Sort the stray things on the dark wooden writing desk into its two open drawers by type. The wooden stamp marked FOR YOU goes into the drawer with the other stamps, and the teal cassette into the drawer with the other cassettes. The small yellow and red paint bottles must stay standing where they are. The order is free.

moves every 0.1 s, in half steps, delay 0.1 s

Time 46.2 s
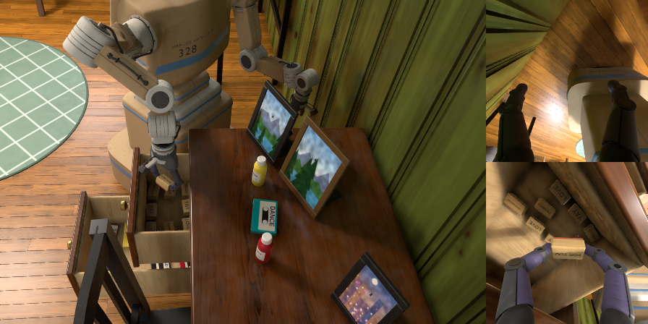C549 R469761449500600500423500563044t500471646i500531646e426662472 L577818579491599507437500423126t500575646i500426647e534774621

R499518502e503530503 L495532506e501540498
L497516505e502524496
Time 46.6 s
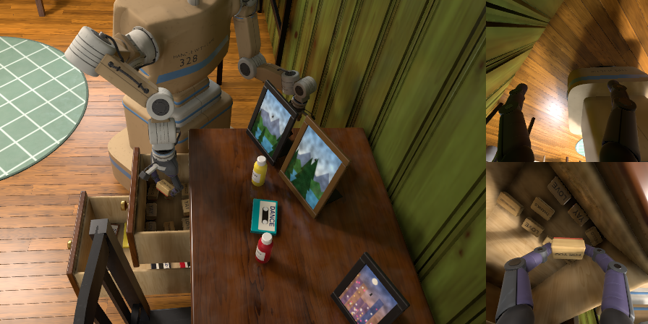C549 R469764449500600500423500563044t500471646i500531646e426665473 L577824580490599508437500423126t500575646i500426647e534780621

hold
hold
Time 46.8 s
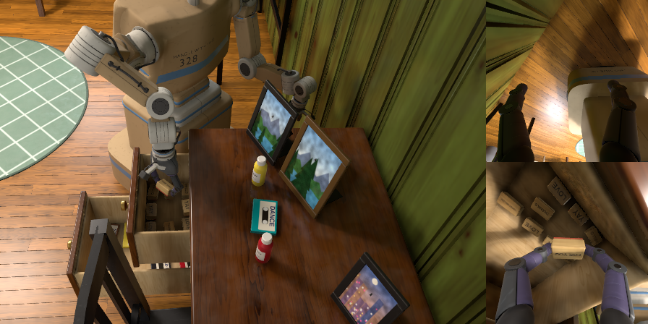C549 R469764449500600500423500563044t500471646i500531646e426665472 L576824580490599508437500423126t500575646i500426647e534780621

R504514502
R506532501500498500500e506530477
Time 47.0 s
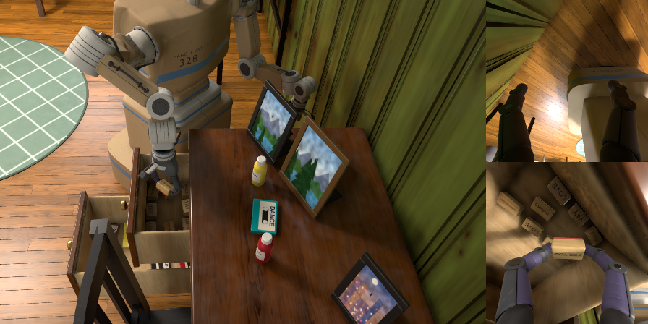C549 R469766449500600500423500563044t500471646i500531646e427666472 L576824580490599508437500423126t500575646i500426647e534780621

R506550501501496498500
R506564501498496499500
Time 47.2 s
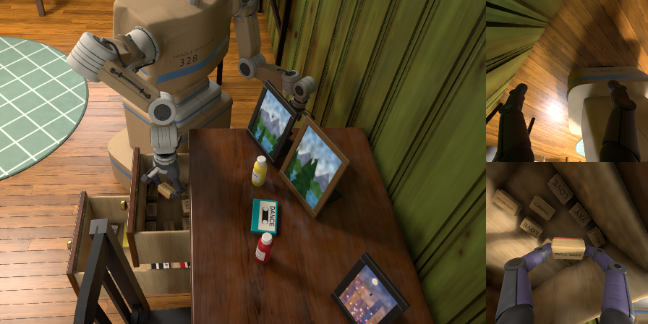C549 R470771449500600501422500562044t500471646i500531646e427670469 L576824580490599508437500423126t500575646i500426647e534780621

R504568500498496499500
R500566500498494499500
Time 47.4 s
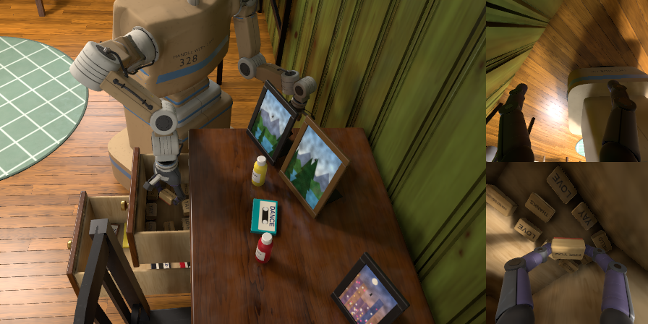C549 R471779449500600500421500561044t500471646i500531646e430674466 L576824580490599508437500423126t500575646i500426647e534780621

R497554501
R497542503498498499500
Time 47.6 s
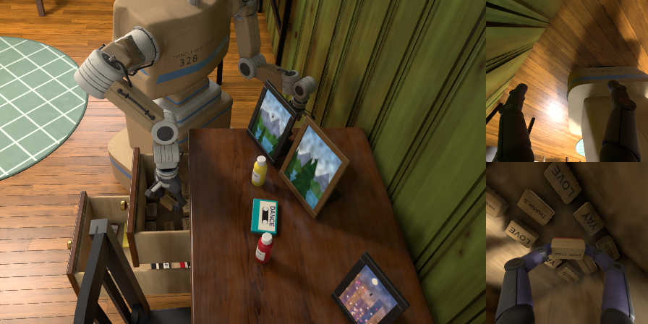C549 R471784449500600500420500560044t500471646i500531646e431676465 L576824580490599508437500423126t500575646i500426647e534780621

R499530502
R499522502t500512497i500481496
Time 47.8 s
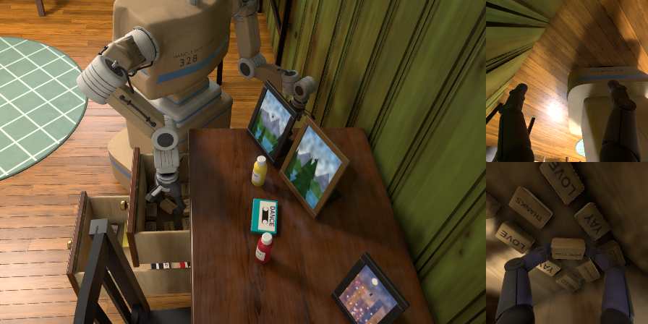C549 R470789449500600500419500559044t500471646i500531646e433680463 L576824580490599508437500423126t500575646i500426647e534780621

R499510502t500504499i500494499
Rt500499500i500501500
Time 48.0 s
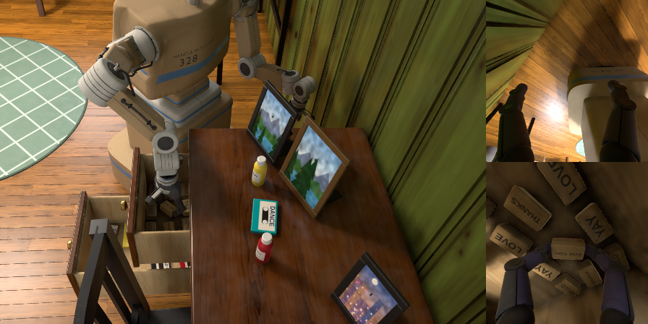C549 R470791449500600500419500559045t500471646i500532646e433681463 L576824580490599508437500423126t500575646i500426647e534780621

Rt500497500i500503500
Rt500496500i500504500
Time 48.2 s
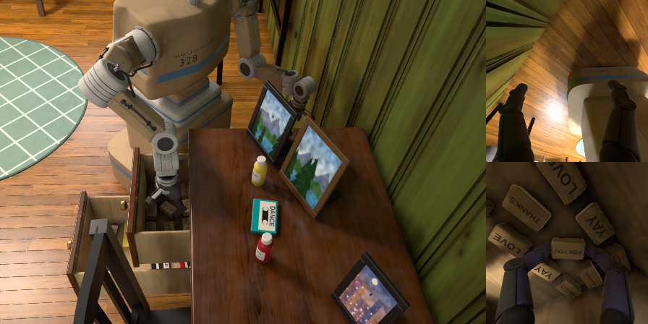C549 R470791449500600500419500559050t500468646i500534646e433681463 L576824580490599508437500423126t500575646i500426647e534780621

hold
Ri500503500
Rt500499500i500503500
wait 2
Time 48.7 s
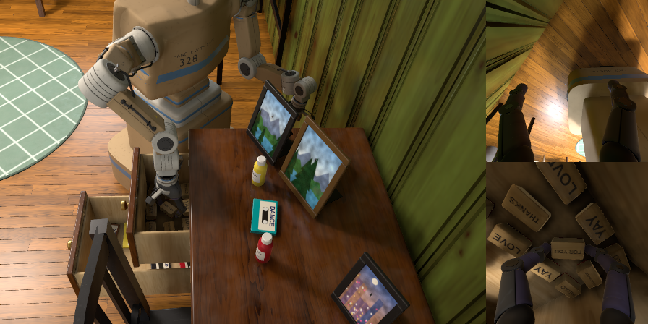C549 R470791449500600500419500559055t500466646i500537646e433681463 L576824580490599508437500423126t500575646i500426647e534780621

Ri500501500
Ri500500501
Ri500499500
R499494502
R499482502
R501462503t500498500i500499500
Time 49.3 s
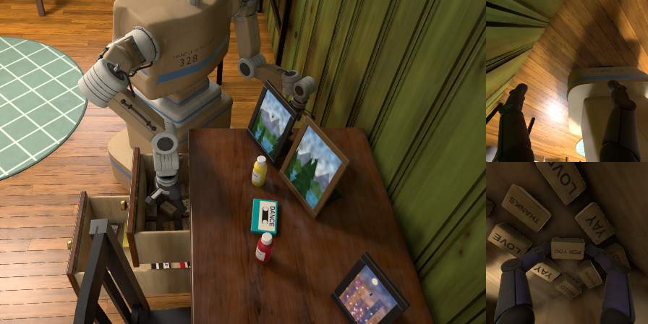C549 R470790449500600500419500559054t500466646i500537646e433680463 L576824580490599508437500423126t500575646i500426647e534780621

R503438497503508497500
R506418492506516496500t500493500i500505500
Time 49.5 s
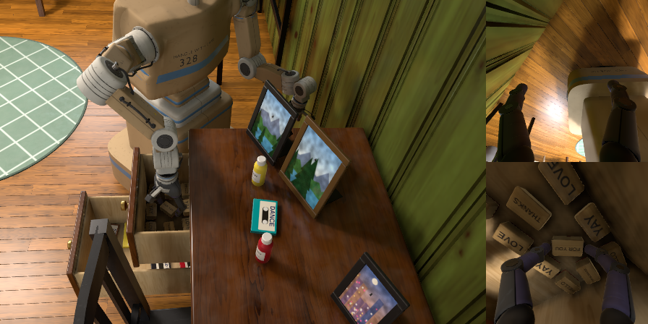C549 R470786449501600500420501560055t500465646i500536646e430677465 L576824580490599508437500423126t500575646i500426647e534780621

R505406485510524492500t500482500i500517500
R500402480511530490500t500471500i500528500
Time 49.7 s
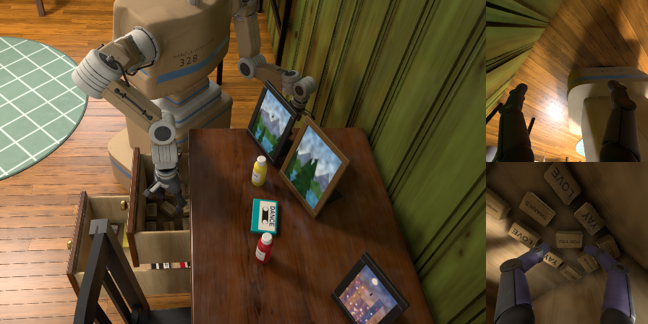C549 R471777447503600502424501565061t500461646i500538646e426673467 L576824580490599508437500423126t500575646i500426647e534780621

R496406476512534488500t500478500i500526500
R496408471513534486500t500486500
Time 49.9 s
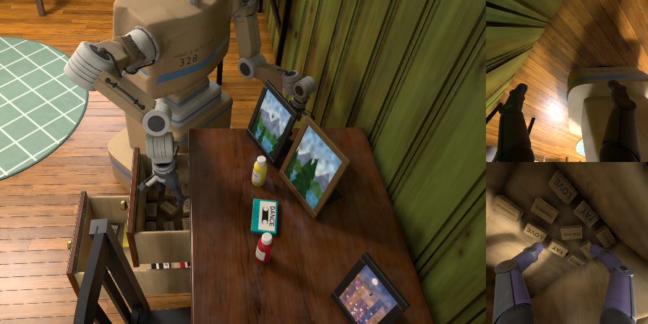C549 R471767445508599506432501574098t500442647i500556647e422671469 L576824580490599508437500423126t500575646i500426647e534780621

R497410468513534486500t500493500
R500412467511534485500
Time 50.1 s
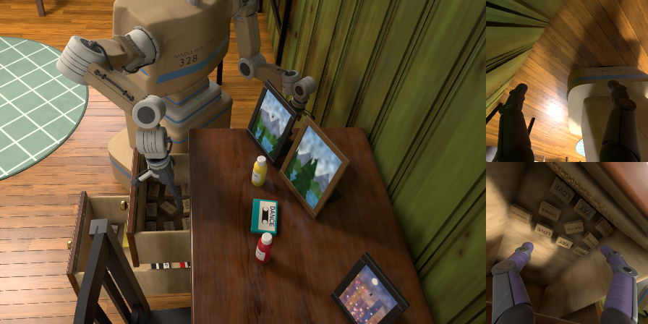C549 R471759442513599509440501580113t500435646i500565647e420670470 L576824580490599508437500423126t500575646i500426647e534780621

R508412464510532483500
R517416464508532482500t500501500
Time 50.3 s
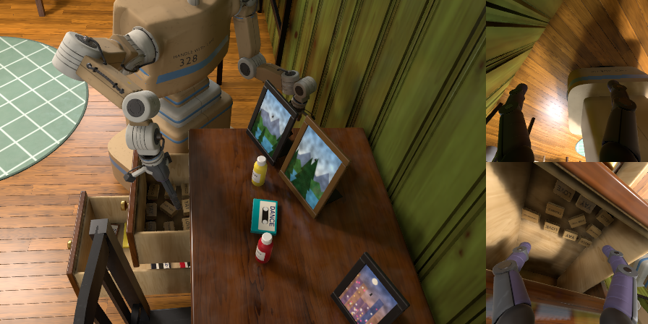C549 R471748438522597511453500588119t500431646i500567647e417667472 L576824580490599508437500423126t500575646i500426647e534780621

R528422462508532482500
R542426462507532481500
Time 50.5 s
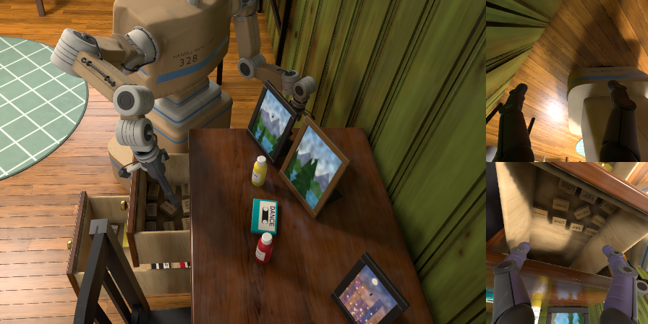C549 R474739433530595511464500593119t500432646i500567647e418666473 L576824580490599508437500423126t500575646i500426647e534780621

R558438461505530480500
R573450461504530478500
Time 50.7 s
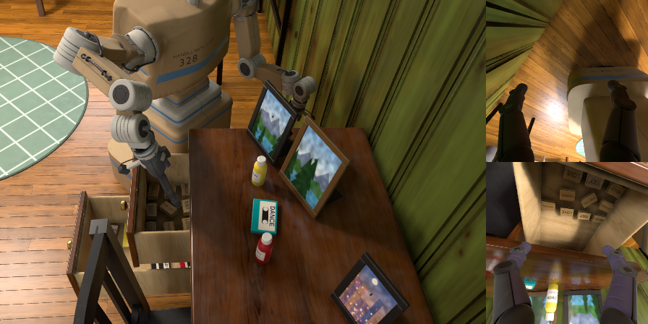C549 R479732429538592510475500597118t500432646i500567647e421666472 L576824580490599508437500423126t500575646i500426647e534780621

R585464464504530478500
R595472467502528477500
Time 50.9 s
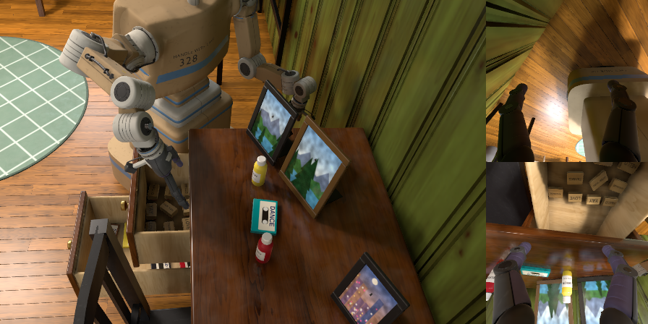C549 R485728425544590508483500599118t500432646i500567647e423667471 L576824580490599508437500423126t500575646i500426647e534780621

R604480467499528478500
R603486468499526479500
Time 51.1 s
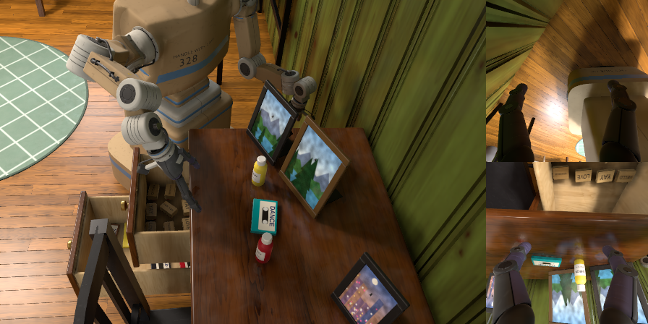C549 R498725421553585503496499600118t500433646i500567647e429670469 L576824580490599508437500423126t500575646i500426647e534780621

R607490470497526479500
R603494473497526479500
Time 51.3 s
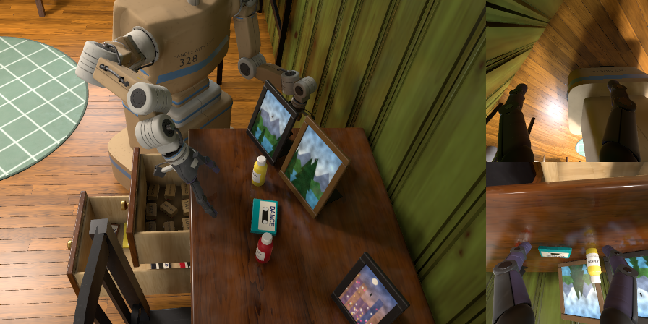C549 R507724418557582499503499600118t500433646i500567647e433671468 L576824580490599508437500423126t500575646i500426647e534780621

R603498473495524478500
R597498477494522480500
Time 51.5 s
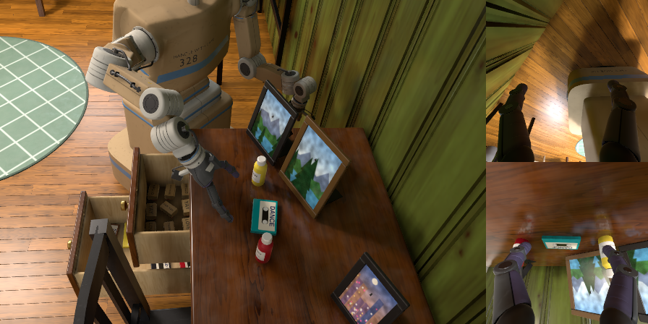C549 R518723414562578493512499599118t500433646i500567647e438674467 L576824580490599508437500423126t500575646i500426647e534780621

R580498484496518485500
R559500492496514489500
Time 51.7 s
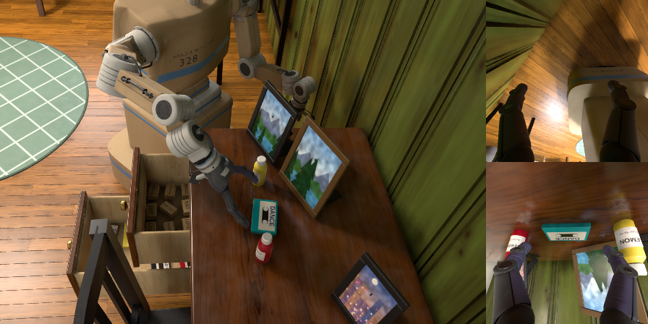C549 R530723411567573486522499598118t500433646i500567647e446678466 L576824580490599508437500423126t500575646i500426647e534780621

R534500498
hold
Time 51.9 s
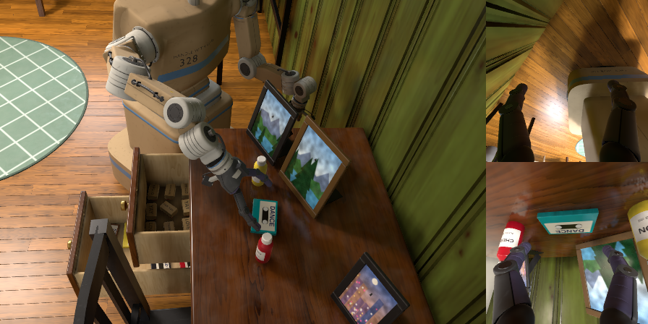C549 R535723410568571483525499597118t500433646i500567647e448679466 L576824580490599508437500423126t500575646i500426647e534780621

hold
hold
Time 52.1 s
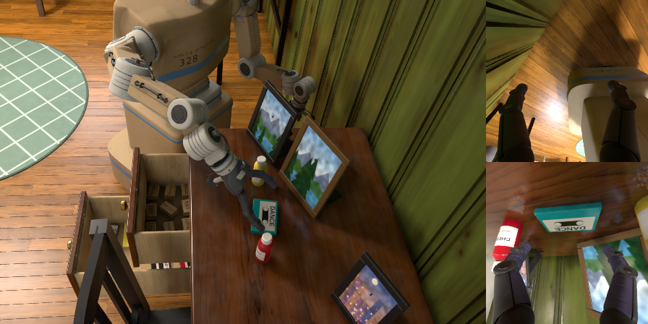C549 R537723409569570482526500597118t500433646i500567647e449679466 L576824580490599508437500423126t500575646i500426647e534780621

R500510500499500497500 L500498500
R501524498499502497500
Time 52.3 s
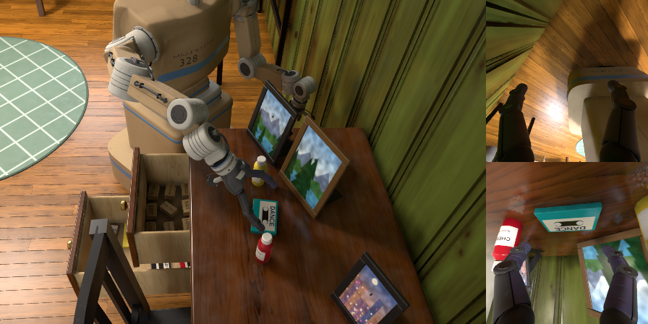C549 R537723409569570481526500597118t500433646i500567647e448680466 L576824580490599508437500423126t500575646i500426647e534780621

R501536503
R501536507498502499500
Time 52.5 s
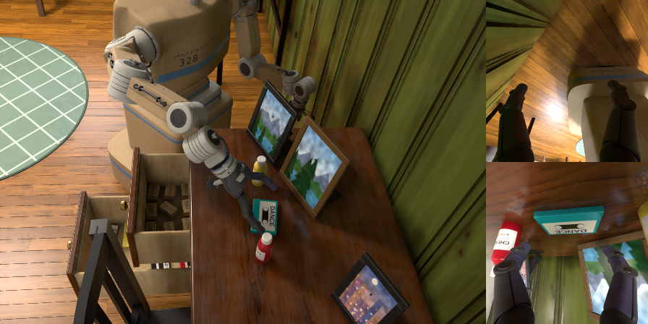C549 R537726409570569481527500596118t500433646i500567647e448681465 L576824580490599508437500423126t500575646i500426647e534780621

R501536507
R499532506
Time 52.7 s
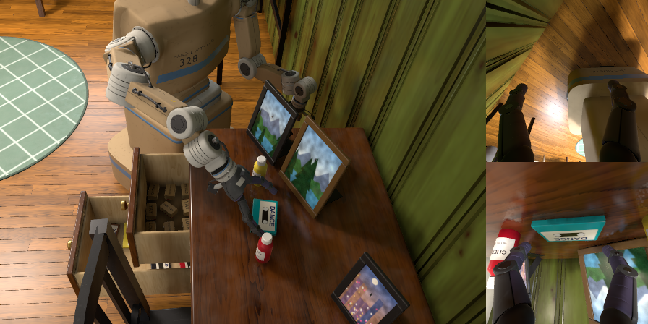C549 R537731409570569480527500596118t500433646i500567647e446683464 L576824580490599508437500423126t500575646i500426647e534780621

R500522504e500524491 L499498502
R498514504
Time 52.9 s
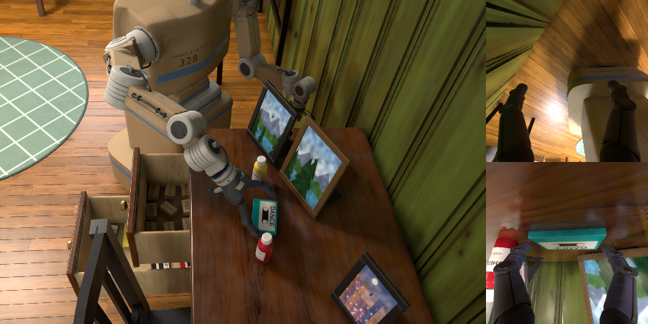C549 R537734409570569480527500596118t500433646i500567647e446684463 L576824580490599508437500423126t500575646i500426647e534780621

R498508504
R498508504
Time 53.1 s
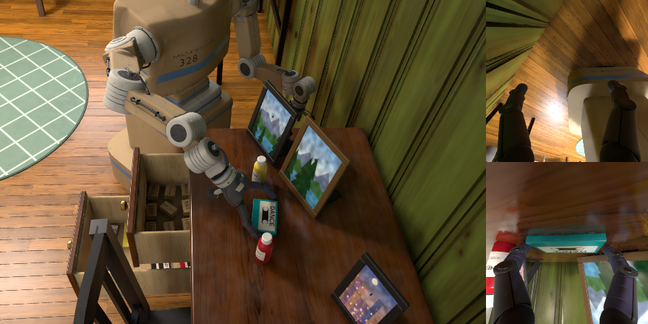C549 R537735410570568480527500596119t500433646i500568647e445686462 L576824580490599508437500423126t500575646i500426647e534779621

Rt500506500i500494500
Rt500512500i500488500
Ri500487500
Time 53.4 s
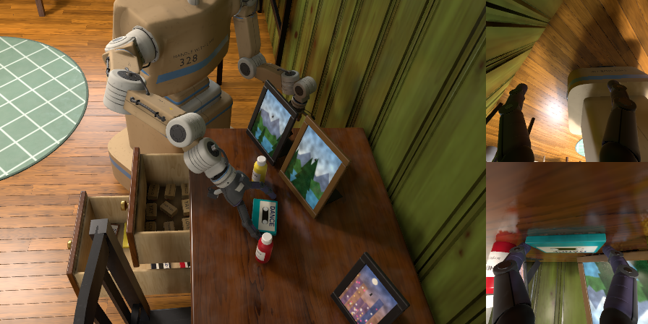C549 R537735410570568480527500596119t500432646i500567646e445686462 L576824580490599508437500423126t500575646i500426647e534779621

Rt500511500i500486501
Rt500508500i500485501
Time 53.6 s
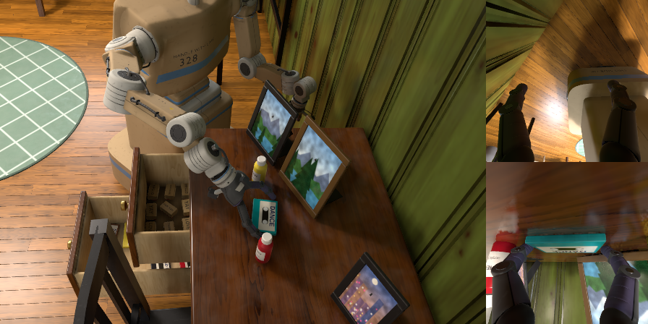C549 R538735410570568480527500596108t500438646i500562646e445686462 L576824580490599508437500423126t500575646i500426647e534779621

Rt500507500
Rt500507501i500492501
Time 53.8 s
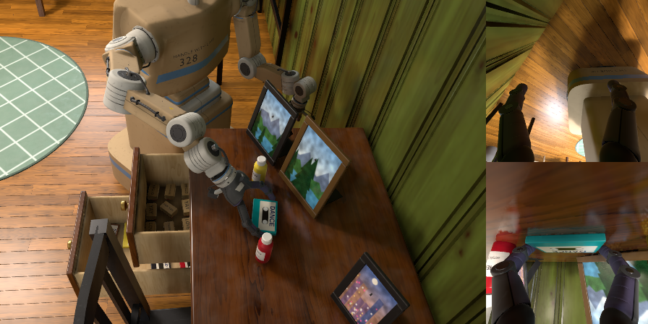C549 R538735410570568480527500596100t500442645i500559645e445686462 L576824580490599508437500423126t500575646i500426647e534779621

Rt500500502i500491502
Rt500506502i500482502
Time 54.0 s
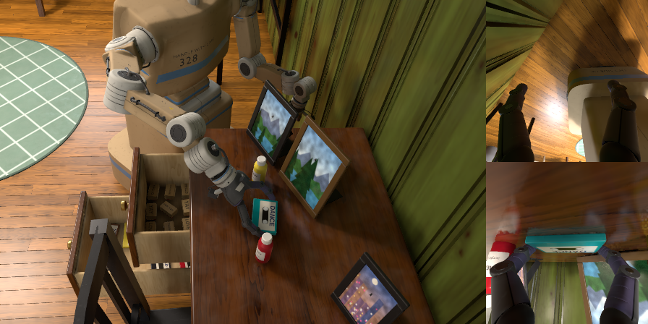C549 R538735410570568480527500596099t500442645i500558645e445686462 L576824580490599508437500423126t500575646i500426647e534779621

Rt500512502i500472501
Rt500515501i500472500
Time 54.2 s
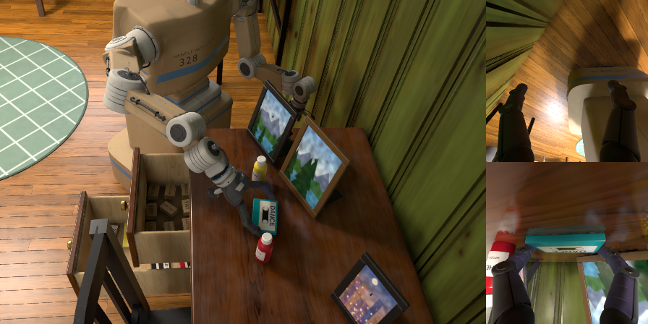C549 R538735410570568480527500596098t500442647i500556646e445686462 L576824580490599508437500423126t500575646i500426647e534779621

Rt500517500i500471499
hold
Ri500471499
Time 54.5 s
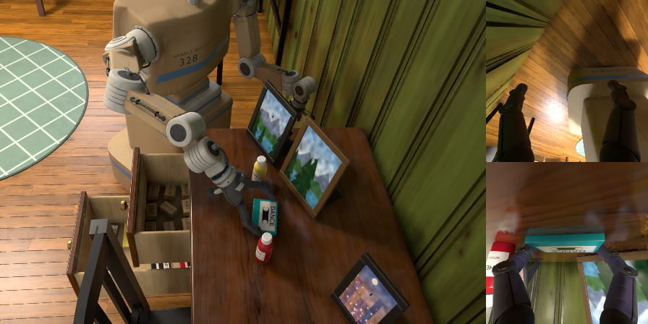C549 R538735410570568480527500596097t500443646i500556646e445686462 L576824580490599508437500423126t500575646i500426647e534779621

hold
R497506501
R497498501
